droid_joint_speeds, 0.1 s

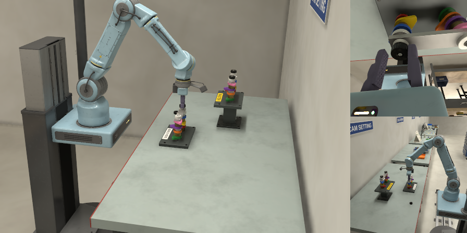R joints 5 21 -2 115 -13 52 152, 492 -49 140, 0 0 -100, 11 -99 0, 34. Torso joints 511. Base. Camera 790 -1773 783, -17 91 -37, 98 20 2

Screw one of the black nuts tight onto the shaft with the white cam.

[0.33, 0.09, 0.46, -0.10, -0.27, 0.03, -1.76, 0.52, 0.001, 0.000, 0.000, 0.00]
